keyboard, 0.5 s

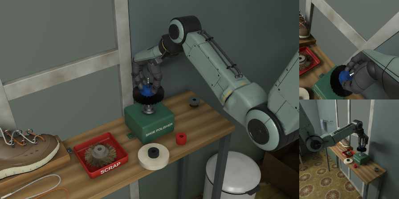R -17 644 909, 0 100 0, -73 0 69, 26, tips 20 32 149, 31 77 150, 8 77 150, -14 52 68. Camera 827, -1 61 79, 100 2 0

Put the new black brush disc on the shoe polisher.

> f40 x15
